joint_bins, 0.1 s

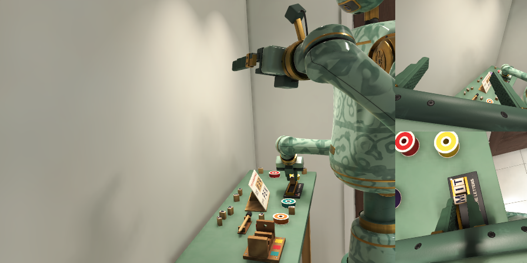R joints -14 -2 9 110 7 -118 131, 234 -388 55, -13 -53 -84, -97 23 0, 21. L joints -2 55 42 112 -74 89 -82, 362 365 549, 48 -88 -7, -87 -45 -20, 110. Torso joints 485. Base. Camera 385 1116 553, 17 -97 -17, -98 -15 -9

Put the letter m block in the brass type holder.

128 129 128 126 128 130 128 0 128 128 128 128 128 128 128 255 128 128 128 128
